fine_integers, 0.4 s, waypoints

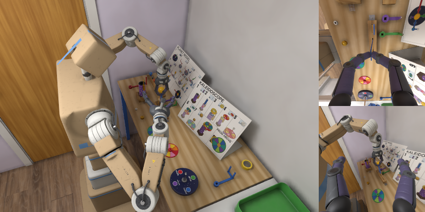R 324 -126 403, 33 94 -7, 92 -33 -21, 126, tips 0 -74 146, 0 74 147. L 443 131 168, 0 0 -100, 100 2 0, 0, tips 0 6 146, 0 -8 146. Base. Camera 37 -848 1098, 27 66 -70, 93 -35 2
32438,-12608,40277,-15733,-8887,-12656,12610,0,-7439,14612,0,7362,14674,44334,13078,16796,22011,22407,26,0,0,559,14561,0,-848,14603,0,0,0

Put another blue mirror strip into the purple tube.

32433,-12635,40279,-15738,-8901,-12664,12610,0,-7436,14613,0,7360,14675,44812,15247,23868,24193,20185,-133,0,0,-684,13934,0,947,13713,18,1,0
